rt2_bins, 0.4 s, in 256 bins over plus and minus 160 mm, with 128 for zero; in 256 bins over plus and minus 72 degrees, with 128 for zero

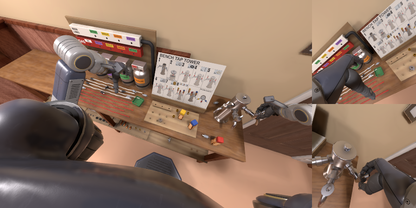R 518 -416 1000, 0 0 -100, 96 -27 0, 21, tips 14 28 124, 24 65 125, 6 63 125, -10 42 56, -22 42 51. L 382 294 1131, 0 0 -100, -100 0 0, 96, tips 15 12 123, 21 -106 124, 4 -106 125, -13 -107 122, -28 -104 102. Base. Camera 97 23 1501, 50 18 -85, 33 -94 0

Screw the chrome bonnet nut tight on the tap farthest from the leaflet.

0 128 127 128 128 127 54 239 128 129 127 128 128 128 128 128 128 128 128 128 128 128 128 128 128 128 128 128 128 0 128 128 128 128 128 128 128 128 128 128 128 128 128 128 128 128 128 128
